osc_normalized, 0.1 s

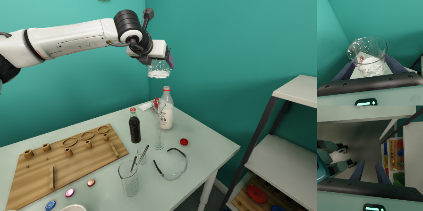R 379 -188 196, 11 17 -98, 81 -59 0, 42. L 647 355 421, 85 18 -50, 20 -98 0, 102. Base. Head 32 29. Camera 149 48 542, 74 46 -49, 53 -85 0

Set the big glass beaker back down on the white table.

[0.000, 0.000, 0.000, 0.000, 0.000, 0.000, 0.34, 0.001, -0.001, -0.002, 0.000, 0.002, 0.006, -0.44, 0.114, 0.002, 0.059, 0.000, 0.000]
